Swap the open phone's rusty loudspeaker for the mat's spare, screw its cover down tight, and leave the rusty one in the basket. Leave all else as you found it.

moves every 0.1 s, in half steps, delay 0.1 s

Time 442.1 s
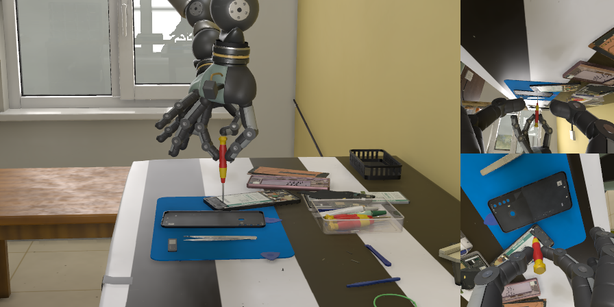C513 R497566522492600506407491536005t500488644i523578645m500511646r477578645e515469451 L491572578503571429600500505029t500525629i523398629m500478631r477397629e438466654

R496500500502614501500
R496500498500614500500t500518491m500470483e497522497
R498498499501616498500e499510508
R497498501501614498500e502496516
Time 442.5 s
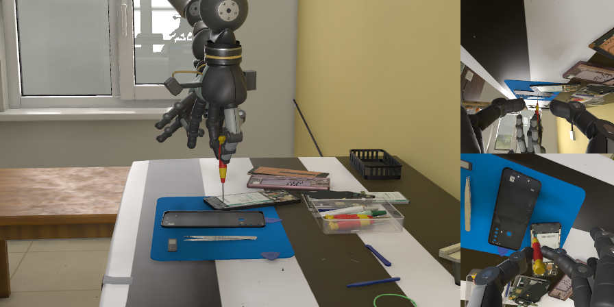C513 R497566522500600509467491594005t500488644i523578645m500511646r477578645e514473448 L491572578503571429600500505029t500525629i523398629m500478631r477397629e438466654

R496498500500610500500e503482528
R496498498500610500500e504478532
R498498499503608499500e501480533
R500498500503574499500e501476529
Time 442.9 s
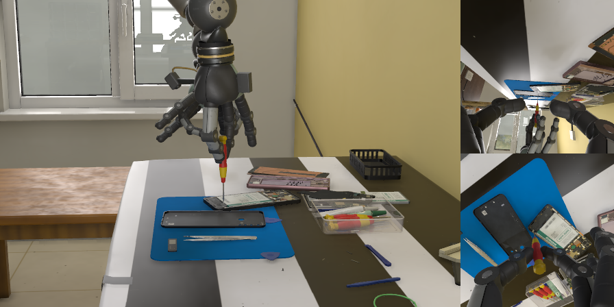C513 R496566522507600506548491587005t500488644i523578645m500511646r477578645e515470454 L491572578504571429600500505029t500525629i523398629m500478631r477397629e438466654

R498498499500530500500
R499498497500506500500
hold
hold
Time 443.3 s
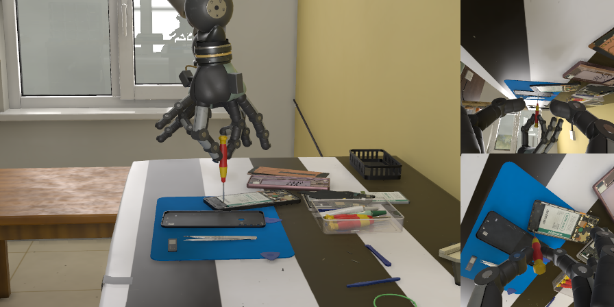C513 R496566523509600504574491566005t500488644i523578645m500511646r477578645e515467457 L491572578503571429600500505029t500525629i523398629m500478631r477397629e438466654

R497504497
R495508496
R497510497
R499508497
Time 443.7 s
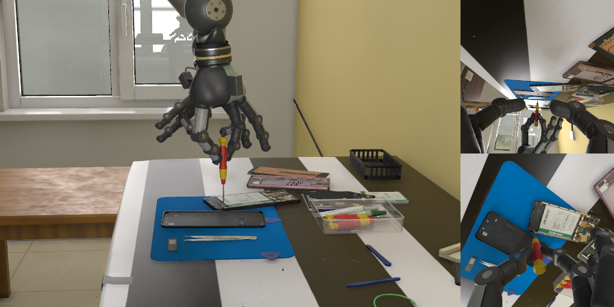C513 R496567522509600504574491567005t500488644i523578645m500511646r477578645e515468457 L491571578504571429600500505029t500525629i523398629m500478631r477397629e438466654

R499506497
hold
hold
R499504497500452500500
